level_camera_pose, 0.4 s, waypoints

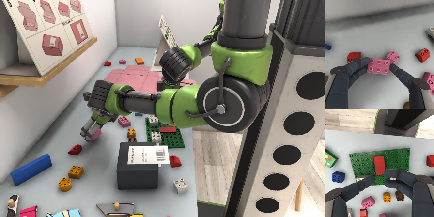R 37 455 734, 0 100 3, 11 3 -99, 17, tips 0 -18 130, 12 16 131, -12 16 130. L -219 484 666, -48 85 22, 42 0 91, 44, tips 0 30 145, 12 -30 147, -12 -34 146. Base. Camera 1281, 2 50 86, 100 -3 0
R509614434500600503511503401017t500500500i500500500m500500500 L445621417452585522542500591044t500500500i500500500m500500500 B500500500

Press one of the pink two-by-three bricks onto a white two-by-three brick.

R509614433499600502512502401017t500499500m500501500 L454626415452585522542501591028t500498500i500504499m500502500
